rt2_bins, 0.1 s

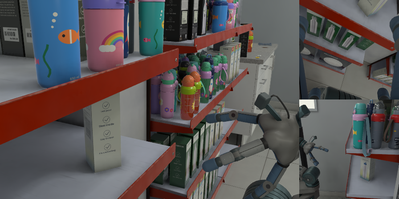R 162 236 135, 59 54 -60, 53 -82 -22, 160, tips 0 -93 158, 93 0 158, 0 93 158, -93 0 158. Camera -339 581 442, 91 -30 -29, -31 -95 1

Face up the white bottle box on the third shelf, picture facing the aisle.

0 128 128 125 128 128 128 0 128 128 128 128 128 128 128 128 128 128 128 128
